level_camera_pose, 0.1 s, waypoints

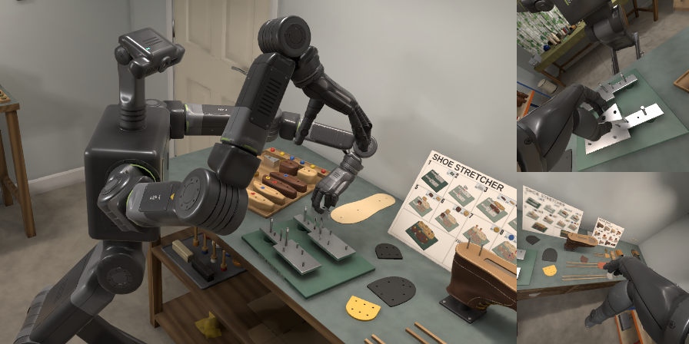R 160 444 969, 0 100 0, 100 0 5, 96, tips 15 -12 123, 21 106 124, 4 106 125, -13 107 122, -28 104 102. L 243 883 1442, -7 100 7, 80 2 61, 16, tips 15 -30 124, 24 -62 125, 7 -59 125, -10 -43 56, -22 -42 51. Base. Camera 1022, 3 47 88, 100 -6 0
R540611492500600500600500505096t500500500i500500500m500500500r500500500l500500500 L561721611493600507580502561016t500500500i500500500m500500500r500500500l500500500 B500500500

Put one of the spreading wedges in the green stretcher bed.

L561722610493600507580502560001t503478493i498512496m499509496r500501500l501501501
